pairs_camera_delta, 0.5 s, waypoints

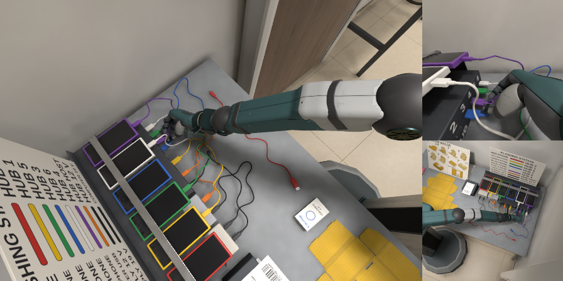R -145 -21 732, -57 59 57, -48 -81 35, 6, tips 15 31 124, 16 62 125, 7 44 74. Base. Camera 719, -5 -31 -95

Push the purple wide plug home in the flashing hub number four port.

position x=+0 y=+1 z=+2 rotation rx=+0.1 ry=+0.0 rz=+0.2 grip=+1 thumb thumb_x=+0 thumb_y=-1 thumb_z=+0 index index_x=+0 index_y=+0 index_z=+1 middle middle_x=-1 middle_y=+0 middle_z=+1
